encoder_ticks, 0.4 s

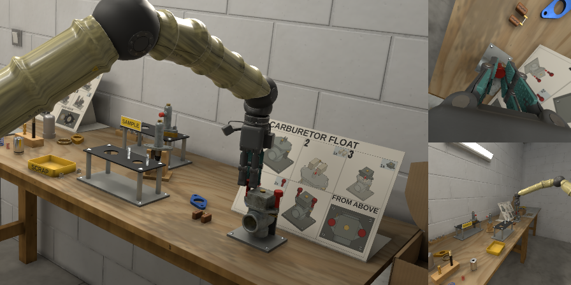R joints 131 11 25 70 -28 -68 74, 915 -163 157, 0 1 -100, 81 59 1, 18. Torso joints 564. Base. Camera 117 -1130 595, 55 79 -27, 83 -55 9
3534,2178,2337,2846,1727,1279,2894,18,564,0,0,2048

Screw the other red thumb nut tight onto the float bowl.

3562,2104,2215,2849,1875,1315,3383,9,565,0,0,2048
